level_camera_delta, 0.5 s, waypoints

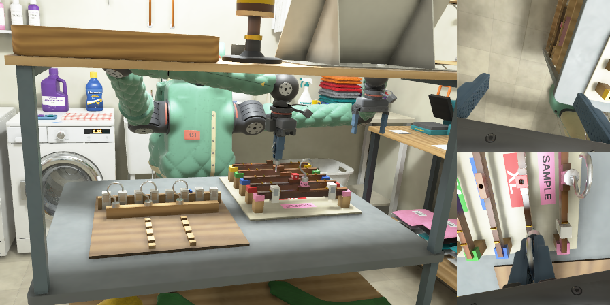R 169 329 1220, -1 100 1, 39 1 -92, 4. L 542 292 1504, 0 100 0, -97 0 -26, 110. Base. Camera 500, 1 26 97, 100 -5 0

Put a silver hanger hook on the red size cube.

R566502530500494499496 L499500500500500500500 B500501500
